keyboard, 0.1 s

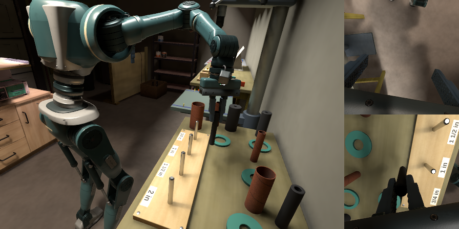R 151 240 504, 2 99 -14, -100 1 -7, 17. L -258 167 1059, 0 100 0, -81 0 59, 110. Base. Camera 408, 2 43 90, 100 -6 0

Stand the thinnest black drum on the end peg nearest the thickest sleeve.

R> a5 r7 w14 q4 x2
